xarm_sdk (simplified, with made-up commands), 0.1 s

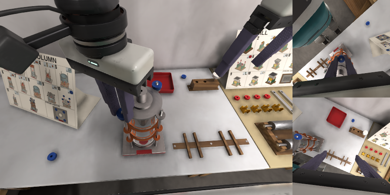R 403 -280 318, 13 4 -99, 26 -96 0, 120. L 302 40 276, -1 0 -100, 54 84 0, 27. Base. Head -4 51. Camera 145 -5 522, 63 -4 -78, -7 -100 0
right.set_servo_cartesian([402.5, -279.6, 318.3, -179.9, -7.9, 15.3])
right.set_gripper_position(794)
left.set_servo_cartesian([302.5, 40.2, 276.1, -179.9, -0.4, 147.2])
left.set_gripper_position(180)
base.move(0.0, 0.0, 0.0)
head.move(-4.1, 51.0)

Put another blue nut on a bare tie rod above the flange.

right.set_servo_cartesian([403.5, -279.8, 317.9, -179.9, -7.9, 15.3])
left.set_servo_cartesian([305.4, 40.9, 275.1, -179.9, 0.3, 118.2])
left.set_gripper_position(99)
base.move(0.0, -0.1, 0.0)
